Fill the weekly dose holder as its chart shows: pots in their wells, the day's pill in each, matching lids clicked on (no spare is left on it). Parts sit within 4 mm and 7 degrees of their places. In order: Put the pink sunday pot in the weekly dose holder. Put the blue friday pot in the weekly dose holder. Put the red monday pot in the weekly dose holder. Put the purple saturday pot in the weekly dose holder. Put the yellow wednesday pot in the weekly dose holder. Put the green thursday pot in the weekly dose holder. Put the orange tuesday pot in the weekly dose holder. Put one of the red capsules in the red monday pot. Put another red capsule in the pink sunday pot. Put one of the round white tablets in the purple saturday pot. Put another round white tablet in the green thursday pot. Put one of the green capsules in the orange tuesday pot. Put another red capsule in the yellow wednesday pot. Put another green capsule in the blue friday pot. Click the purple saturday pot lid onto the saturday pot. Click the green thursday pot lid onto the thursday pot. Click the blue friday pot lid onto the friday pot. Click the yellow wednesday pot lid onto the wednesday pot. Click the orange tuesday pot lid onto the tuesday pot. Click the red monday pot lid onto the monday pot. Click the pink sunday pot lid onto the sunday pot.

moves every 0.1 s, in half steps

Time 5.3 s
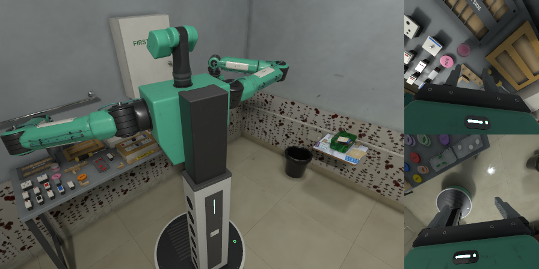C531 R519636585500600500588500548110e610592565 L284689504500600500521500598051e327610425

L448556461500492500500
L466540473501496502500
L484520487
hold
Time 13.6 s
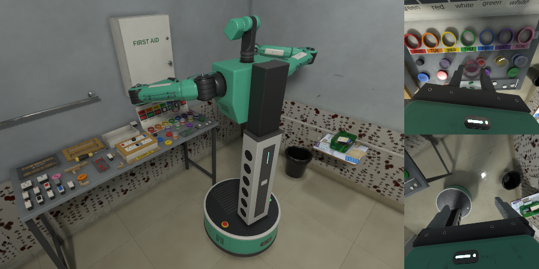C531 R594636668500600500587500550110e685592650 L446681631500600500587500550040e409615546

hold
hold
hold
hold
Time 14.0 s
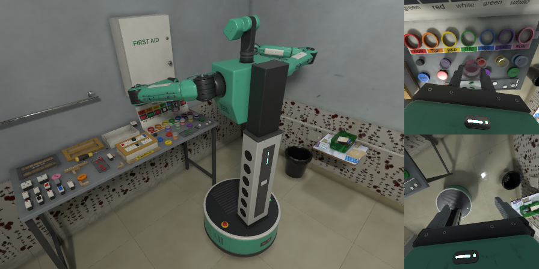C531 R594636668500600500587500550110e685592650 L446681631500600500587500550040e409615546

hold
hold
L514504525500496500500
L531510552500492500500
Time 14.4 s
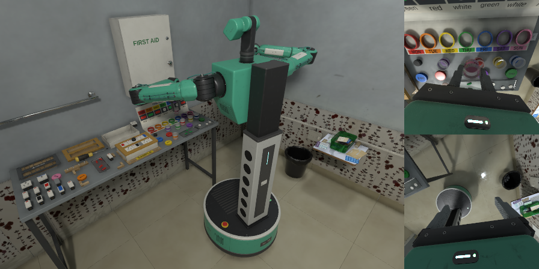C531 R594636668500600500587500550110e685592650 L448682635500600500586500552040e409616548

L545514575500490500500
L549516586500490500500
L553518589501490502500
L552520587503488501500
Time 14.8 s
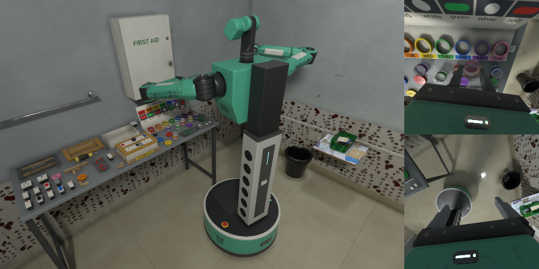C531 R594636668500600500587500550110e685592650 L458686653500600499581500558040e418619567

L549526586503488501500
L548534582502488499500
L541540572502492499500
L530542555
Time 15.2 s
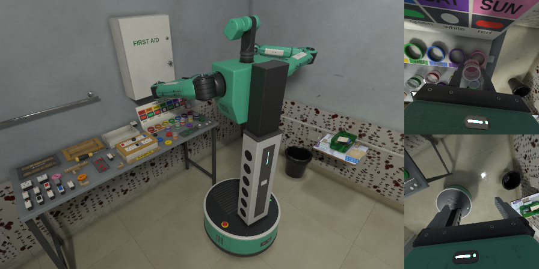C531 R594636668500600500587500550110e685592650 L468694670501600499577500564040e431624584

L516530530501498502500
L506512510
hold
L499498496502500499500
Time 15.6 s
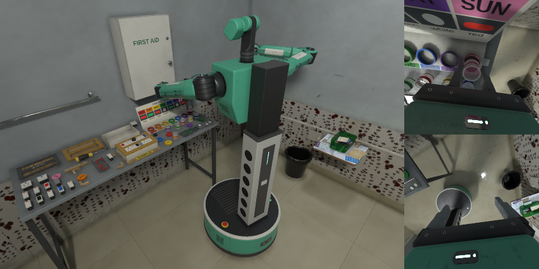C531 R594636668500600500587500550110e685592650 L469697673500600500577500564040e436626588

hold
L499498498
L499500498
L499508498
L499516496
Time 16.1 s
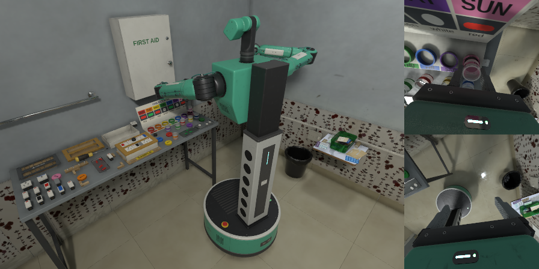C531 R594636668500600500587500550110e685592650 L469698673500600500577500564040e436626588

L499520496
L499520498
L499518498
L499516498
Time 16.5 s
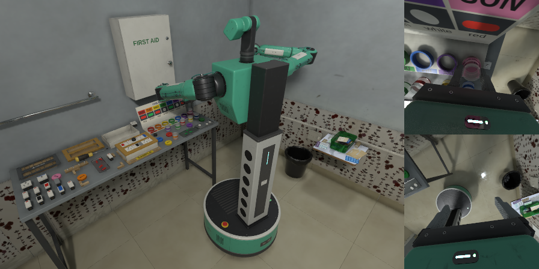C531 R594636668500600500587500550110e685592650 L469702673500600500577500564040e437628588

L499510498
L499506498
hold
hold
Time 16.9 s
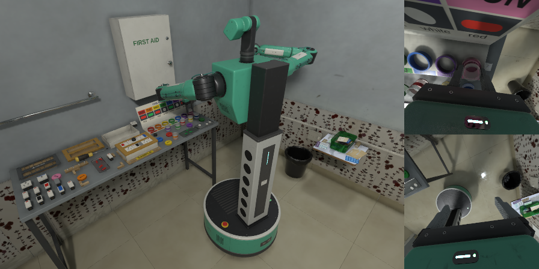C531 R594636668500600500587500550110e685592650 L469704673500600500577500564040e438629588

L499500496500500500510
hold
hold
hold
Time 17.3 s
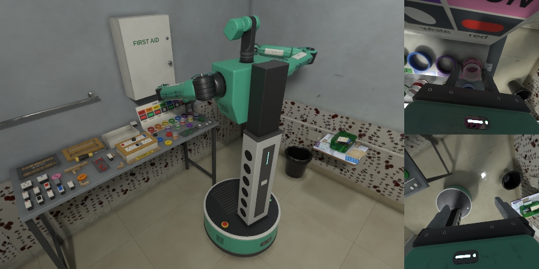C531 R594636668500600500587500550110e685592650 L469704673500600500577500564050e438629588

L501492497
L507470491
L516448481
L534448456
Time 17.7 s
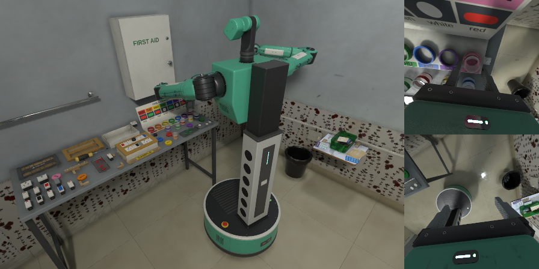C531 R594636668500600500587500550110e685592650 L472697671500600500577500564050e436627587

L552466436
L557492432
L550510441
L529514465
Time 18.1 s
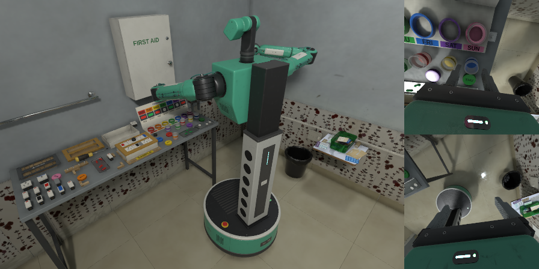C531 R594636668500600500587500550110e685592650 L483696658500600500577500564050e431627582

L509508486
L500502496
hold
hold
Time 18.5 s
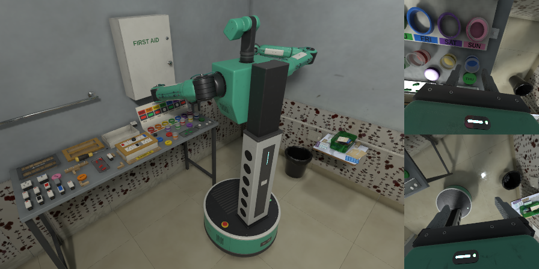C531 R594636668500600500587500550110e685592650 L483697657500600500577500564050e431628582

L500520500
L502540499
L502544499
L501534497
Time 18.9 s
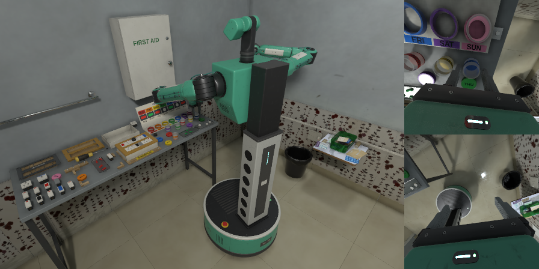C531 R594636668500600500587500550110e685592650 L484705658500600500577500564050e433631582

L499518498
hold
hold
L501498497500500500487
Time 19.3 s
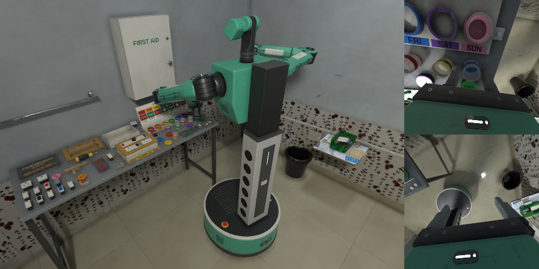C531 R594636668500600500587500550110e685592650 L484706658500600500577500564048e433632582

hold
hold
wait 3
L494470496
L485442495
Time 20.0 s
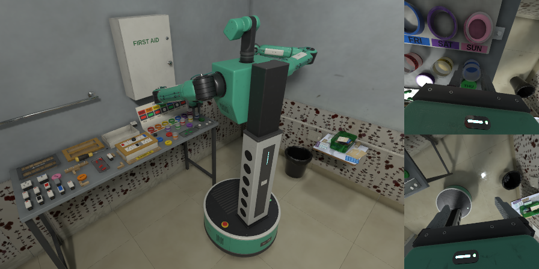C531 R594636668500600500587500550110e685592650 L483704658500600500577500564040e433631582

L460428492
L435434487
L412452485
L402476481
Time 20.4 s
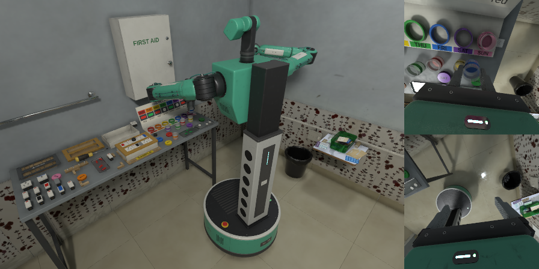C531 R594636668500600500587500550110e685592650 L471691656500600500577500564040e425623576

L396496481
L401510483502500499500
L417526486
L437534488
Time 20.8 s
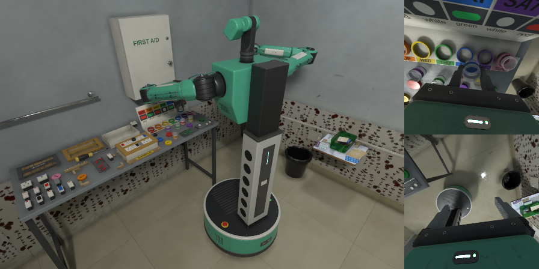C531 R594636668500600500587500550110e685592650 L450693652501600500577499564040e418622566

L467526492
L488514496
hold
hold
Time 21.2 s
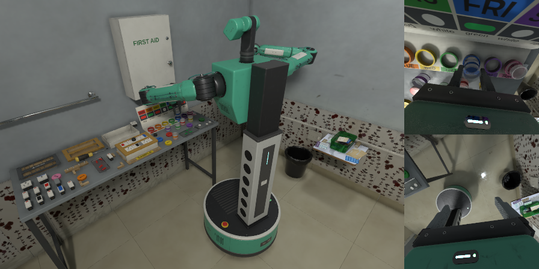C531 R594636668500600500587500550110e685592650 L446697652500600500577499564040e418624564

hold
L501506497
L501516497
L501522497
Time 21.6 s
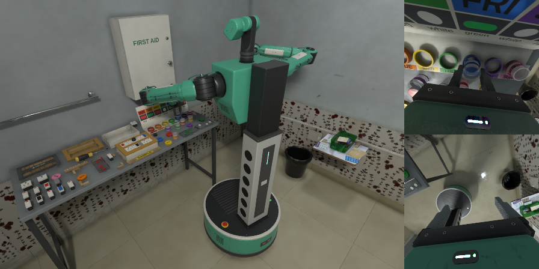C531 R594636668500600500587500550110e685592650 L446700652500600500577500564040e418624564

L499520498
L499518498
L501516497
L501512497
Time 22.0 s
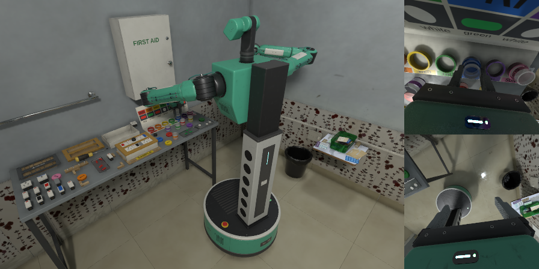C531 R594636668500600500587500550110e685592650 L446704652500600500577500564040e419626565

L499506498
hold
hold
L499500498500500500510
hold
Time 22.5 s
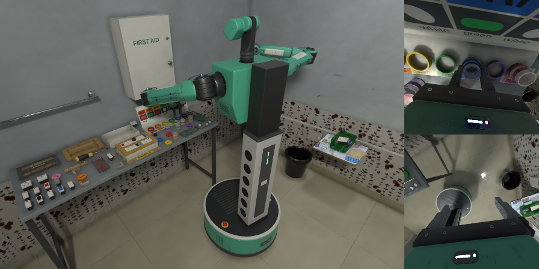C531 R594636668500600500587500550110e685592650 L446704652500600500577500564041e419627565

hold
L501498497
L503482492
L507456484
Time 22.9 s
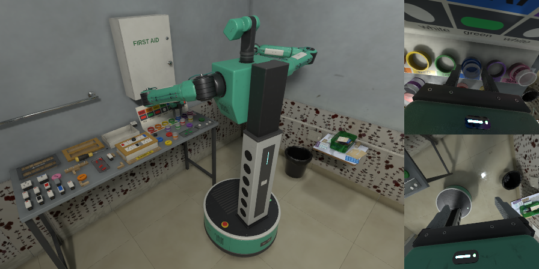C531 R594636668500600500587500550110e685592650 L446703651500600500577500564050e419626564

L518446463
L535458432
L543480418
L542502421498500501500
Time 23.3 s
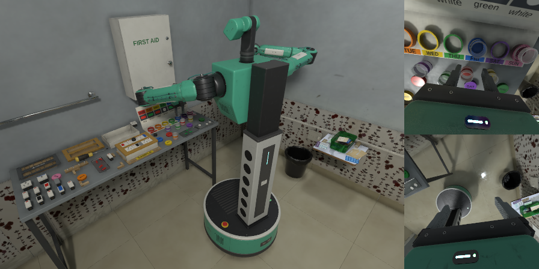C531 R594636668500600500587500550110e685592650 L453695640500600501577499564050e414623556

L531512442
L515512473
L503506492
hold
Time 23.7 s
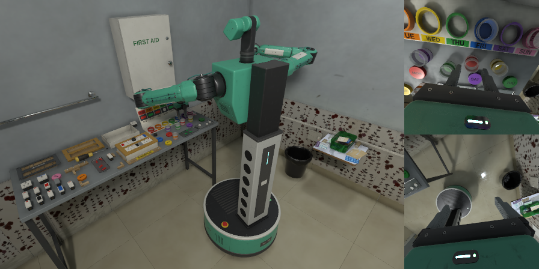C531 R594636668500600500587500550110e685592650 L457697632500600500577500564050e413624552

hold
hold
L499520498
L500540500
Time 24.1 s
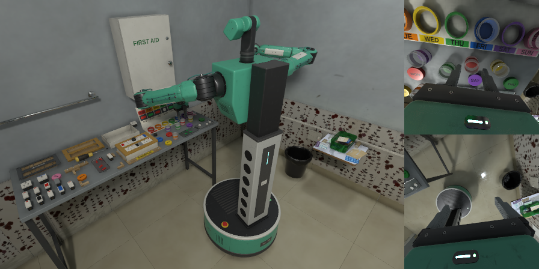C531 R594636668500600500587500550110e685592650 L457701632500600500577500564050e413625552

L502542499
L501532497
L500520496
L499506498
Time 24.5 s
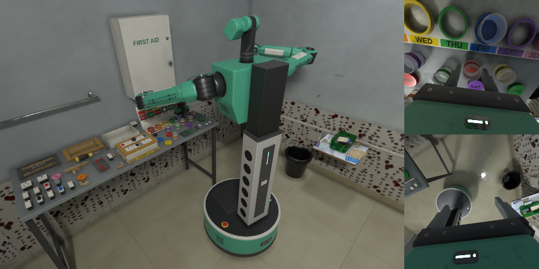C531 R594636668500600500587500550110e685592650 L457707632500600500577500564050e414628553

hold
L499498498501500497487
L501498497
L501498497500500500500
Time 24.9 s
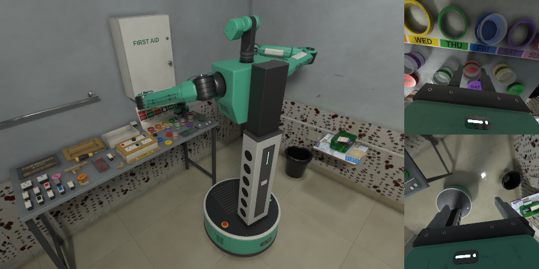C531 R594636668500600500587500550110e685592650 L457707632501600500577499564040e414628552

hold
hold
hold
L494468496
L484440491
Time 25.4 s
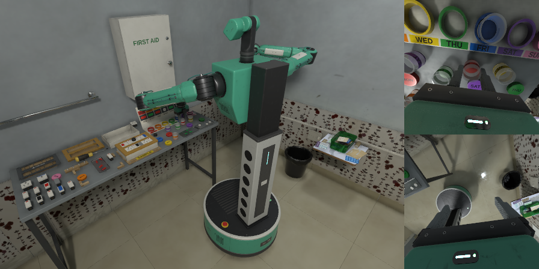C531 R594636668500600500587500550110e685592650 L457704632500600500577500564040e414627552

L461428483500494500500
L438434473500488500500
L417454464500484500500
L406478460500484500500
